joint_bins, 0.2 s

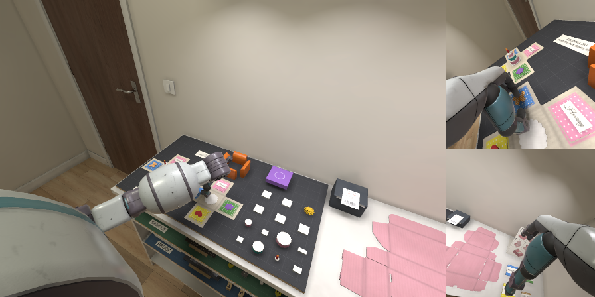R joints 80 70 -32 111 -107 94 -150, 632 -441 534, 0 0 -100, 100 0 0, 119, tips 21 -14 152, 30 130 154, 6 130 155. L joints 23 47 -17 105 14 -113 112, 538 528 22, 0 0 -100, 15 -99 0, 19, tips 25 -31 133, 25 -86 136, 9 -55 92. Torso joints 532. Base. Head 39 37. Camera 141 55 723, 62 51 -60, 63 -77 0

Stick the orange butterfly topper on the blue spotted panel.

128 128 128 128 128 128 128 255 128 128 128 128 128 128 128 128 128 131 132 128 133 133 123 129 39 128 128 128 128 128 128 128 128 128 128 128 128 128 128 128
